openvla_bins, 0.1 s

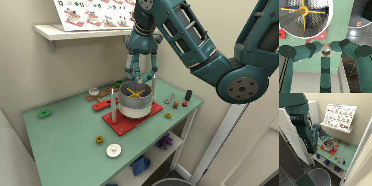R -1 -53 456, -7 84 53, 29 53 -80, 20, tips 0 -17 152, 16 9 151, -17 10 152. Base. Camera 1237, 6 -84 -53

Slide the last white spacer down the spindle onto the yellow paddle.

128 112 132 128 128 128 9 128 128 128 128 128 128 128 128 128 128 128 128
